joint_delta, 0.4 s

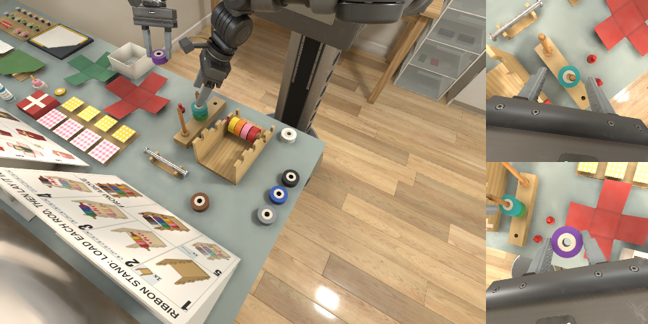R joints 121 54 -117 131 -58 -6 -46, 495 -280 982, 40 23 -89, 50 -87 0, 48. L joints 107 -1 -104 98 -58 -7 -35, 532 -92 960, 33 -32 -89, -70 -71 0, 66. Torso joints 682. Camera 903 304 1437, -45 -29 -84, -58 81 3

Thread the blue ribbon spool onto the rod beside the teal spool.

R499500500500501499499490 L537640496575494535463500 T501
